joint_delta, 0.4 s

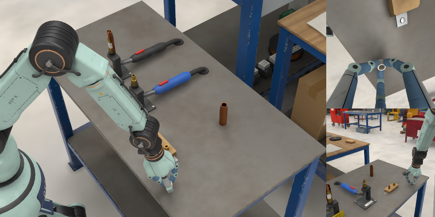R joints 14 26 117 10 15 2, 445 -120 824, 21 -5 -98, 89 -41 21, 14, tips 0 -13 146, 14 8 146, -14 8 146. Torso joints 233. Base. Camera 323 -964 2081, 10 67 -73, 98 -20 -5

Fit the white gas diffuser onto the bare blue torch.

R468439515496550448486t500507496i488494494m512494494 B500500500
